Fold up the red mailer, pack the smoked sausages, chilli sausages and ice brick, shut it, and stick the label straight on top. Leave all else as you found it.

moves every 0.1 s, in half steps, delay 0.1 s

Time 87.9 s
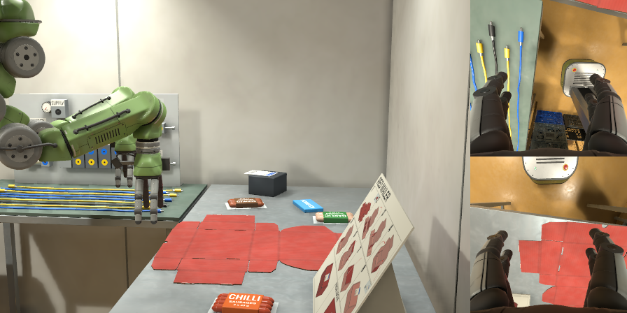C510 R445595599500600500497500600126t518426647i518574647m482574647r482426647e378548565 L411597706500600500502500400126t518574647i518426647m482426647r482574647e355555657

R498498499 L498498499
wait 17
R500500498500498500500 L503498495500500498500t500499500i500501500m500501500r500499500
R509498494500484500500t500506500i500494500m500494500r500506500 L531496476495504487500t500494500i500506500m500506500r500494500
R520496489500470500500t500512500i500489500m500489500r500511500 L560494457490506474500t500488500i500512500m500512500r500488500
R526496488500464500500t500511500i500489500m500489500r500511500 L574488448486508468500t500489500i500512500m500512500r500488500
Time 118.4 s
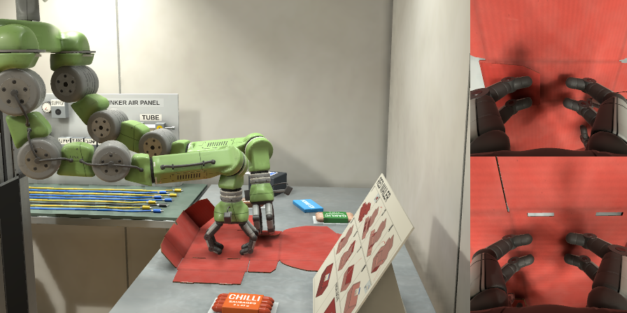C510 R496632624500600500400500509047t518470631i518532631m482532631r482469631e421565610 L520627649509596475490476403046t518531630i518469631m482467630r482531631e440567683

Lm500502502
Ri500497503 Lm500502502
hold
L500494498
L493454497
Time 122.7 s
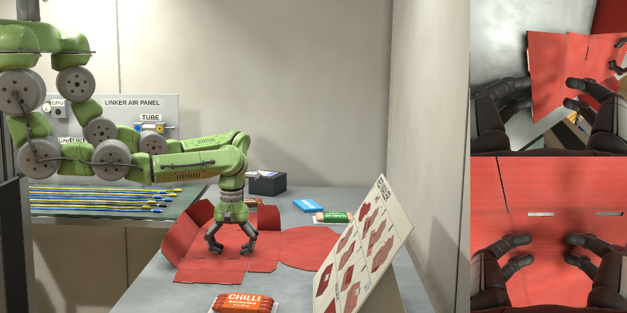C510 R496632624501600500400501508047t518469631i518532630m482532630r482468631e420565610 L496624711494578438492438422046t518531630i518469630m482469630r482531631e429572720

L500478475514500499500i500505500
Ri500496503 L500478467524500498500i500504500m500505500
L499478459531500499500i500503500m500504500
L499478453534500498500i500502501m500503501
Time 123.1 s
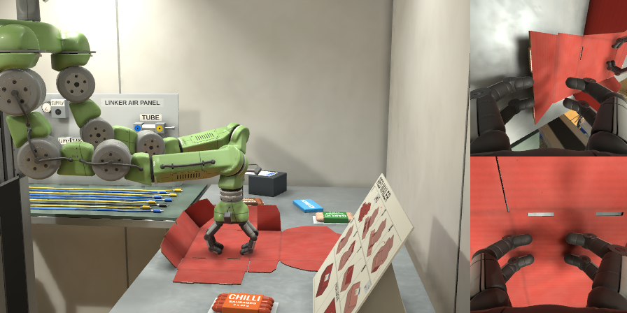C510 R496632624501600500400501508047t518469631i518532630m482532630r482468631e420565610 L495619708495585447491447416044t518531630i518471629m482471629r482531631e426572717

Rt501499501 L498482449536500498500i500501501
L499488451530502497500m500502501
L500498467516502500500i500500502m500501502
Ri500496503 Li500499502
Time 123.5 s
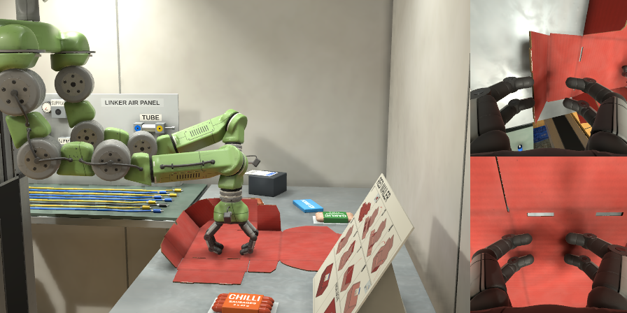C510 R496632624501600500400501508047t519469631i518532630m482532630r482468631e421565610 L495613700498596473490473404044t518531630i518471629m482471629r482531631e423571706

Lm500500502e493484497
Rt500499501 Li500498502e496488501
Re492522500 Li500498500m500499500
Rt499499501 Lm500498499
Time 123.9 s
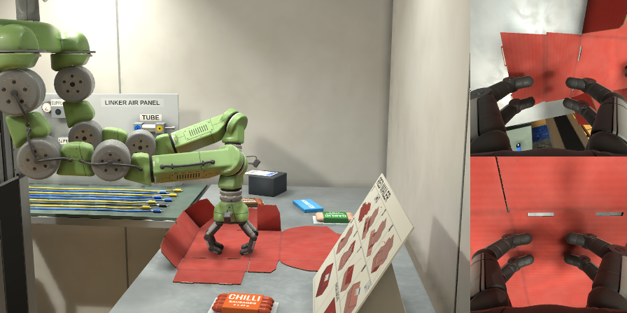C510 R496632624501600500400501508047t519469631i518532630m482532630r482468631e420564610 L495614699497596473490473404045t518531630i518470631m482471631r482531631e423570706

hold
hold
L507500529496500501500m500499500
L511504557494500499500
